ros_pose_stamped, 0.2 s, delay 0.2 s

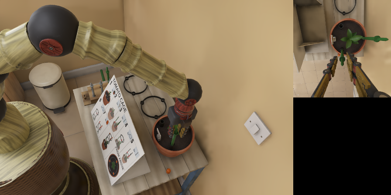R 522 -426 972, 0 0 -100, 91 -42 0, 30. Base. Camera 104 -633 1838, 42 39 -82, 72 -70 4
pose: {position: {x: 0.5220, y: -0.4264, z: 0.9718}, orientation: {x: 0.842, y: 0.540, z: 0.002, w: 0.000}}
gripper: {position: 0.0305}
base: {forward: 0.0000, left: 0.0000, turn_left: 0.000}

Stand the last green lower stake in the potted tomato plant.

pose: {position: {x: 0.5213, y: -0.4269, z: 0.9783}, orientation: {x: 0.842, y: 0.540, z: 0.003, w: 0.001}}
gripper: {position: 0.0342}
base: {forward: 0.0000, left: 0.0002, turn_left: 0.000}
